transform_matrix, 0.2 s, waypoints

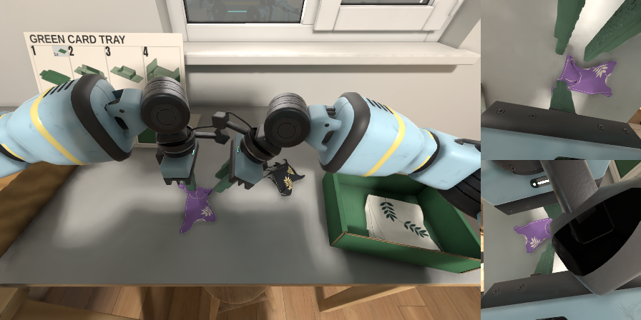R 500 46 816, 2 58 -81, 100 -1 2, 27. L 503 118 798, -1 0 -100, -100 -1 1, 0. Base. Head 0 46. Camera 241 0 1152, 70 0 -72, 0 -100 0
right matrix: -0.007 1.000 0.023 0.500 0.812 -0.007 0.583 0.046 0.583 0.023 -0.812 0.816; gripper: 0.027
left matrix: 0.010 -1.000 -0.012 0.503 -1.000 -0.010 0.002 0.118 -0.003 0.012 -1.000 0.798; gripper: 0.000
base: 0.000 0.000 0.000
head: -0.001 0.799

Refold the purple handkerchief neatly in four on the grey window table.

right matrix: -0.007 1.000 0.022 0.501 0.798 -0.008 0.603 0.051 0.603 0.022 -0.798 0.811
left matrix: 0.009 -1.000 -0.010 0.503 -1.000 -0.009 0.003 0.118 -0.003 0.010 -1.000 0.795
